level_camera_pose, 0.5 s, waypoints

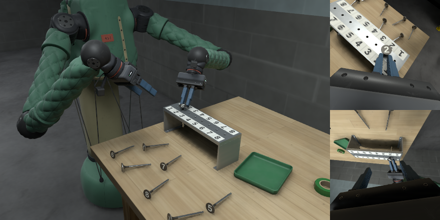R -74 356 866, 65 70 29, -61 27 74, 80. L 71 457 988, -30 71 -64, -91 0 42, 13. Camera 586, -1 44 90, 100 2 0
R481589466565570529439527574080 L518614497470571436409500542013

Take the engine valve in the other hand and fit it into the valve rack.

R481589466565570528439527574080 L525604513470571436409500542081
